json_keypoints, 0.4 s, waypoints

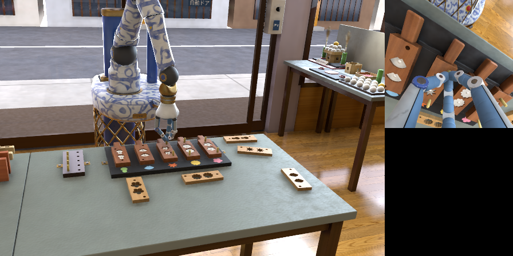R 378 118 61, 0 0 -100, 0 100 0, 0, tips 0 -7 146, 6 2 147, -7 3 146. Base. Camera 1715 -233 664, -88 30 -37, 30 95 5
{"arm": {"points": [378.6, 118.6, 181.2, 378.4, 108.0, 61.2, 378.4, 128.0, 61.1], "thumb": [0.0, -6.9, 146.2], "index": [6.0, 2.3, 146.5], "middle": [-7.2, 3.1, 145.7]}, "base": [0.0, 0.0, 0.000]}

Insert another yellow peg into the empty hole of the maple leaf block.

{"arm": {"points": [390.8, 77.7, 198.2, 390.2, 62.1, 78.3, 390.2, 91.9, 78.2], "thumb": [0.0, -14.9, 146.3], "index": [12.8, 6.7, 146.7], "middle": [-13.9, 7.2, 146.6]}}
